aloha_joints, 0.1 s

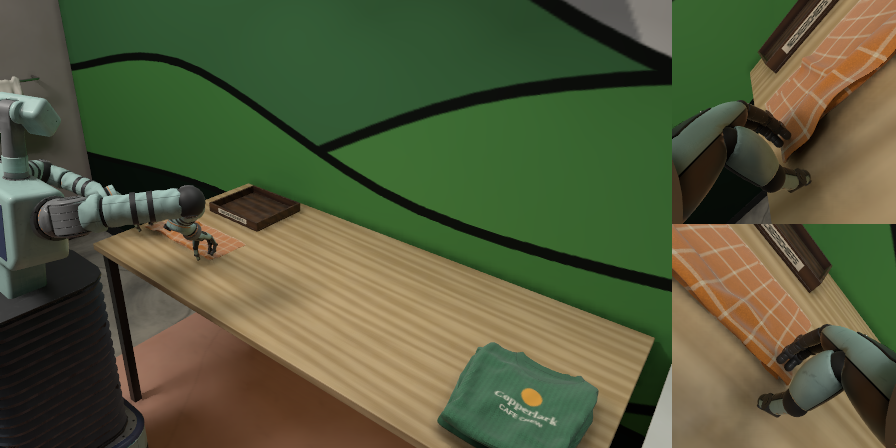R joints 91 58 -108 109 -157 59 -98, 526 -181 26, -2 0 -100, 100 2 -2, 40, tips 12 13 104, 18 65 105, 3 66 105. L joints 59 55 -70 116 45 -86 111, 511 162 29, 14 1 -99, -99 -2 -14, 41, tips 13 -13 105, 18 -66 105, 3 -66 105. Torso joints 229. Base. Camera -495 -1585 1020, 70 55 -45, 63 -78 3
[1.023, 0.966, -1.226, 2.026, 0.779, -1.506, 1.929, 0.50, 0.013, -0.013, 0.105, 0.018, -0.066, 0.105, 0.003, -0.066, 0.105, 1.593, 1.019, -1.880, 1.903, -2.749, 1.025, -1.712, 0.50, 0.012, 0.013, 0.104, 0.018, 0.065, 0.105, 0.003, 0.066, 0.105, 0.229, 0.000, 0.000, 0.000]

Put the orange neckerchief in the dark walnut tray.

[1.061, 0.991, -1.223, 2.077, 0.841, -1.554, 1.955, 0.50, 0.012, -0.013, 0.105, 0.018, -0.066, 0.106, 0.003, -0.066, 0.105, 1.621, 1.039, -1.880, 1.932, -2.726, 1.038, -1.727, 0.50, 0.012, 0.013, 0.105, 0.018, 0.065, 0.105, 0.003, 0.066, 0.105, 0.230, 0.000, 0.000, 0.000]
